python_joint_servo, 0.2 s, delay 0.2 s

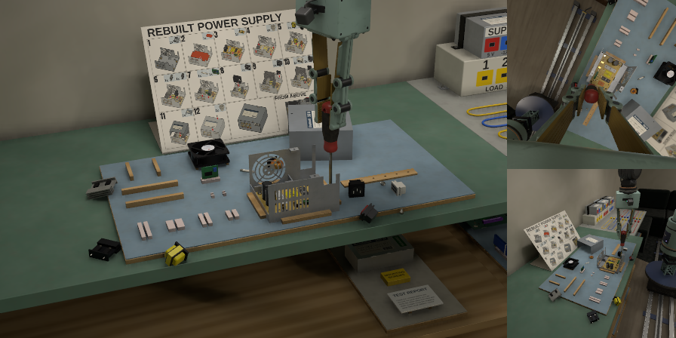R joints -38 38 82 2 59 -46, 713 537 216, -1 2 -100, 99 -12 -1, 30. Torso joints 67. Base. Camera -223 1558 816, 67 -59 -46, -67 -74 -3
arm.servo_j([-0.657, 0.671, 1.434, 0.028, 1.029, -0.809])
arm.gripper.move(0.030)
torso.move(0.067)
base.move(0.000, 0.000, 0.000)

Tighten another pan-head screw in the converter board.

arm.servo_j([-0.659, 0.674, 1.429, 0.026, 1.039, -1.446])
arm.gripper.move(0.021)
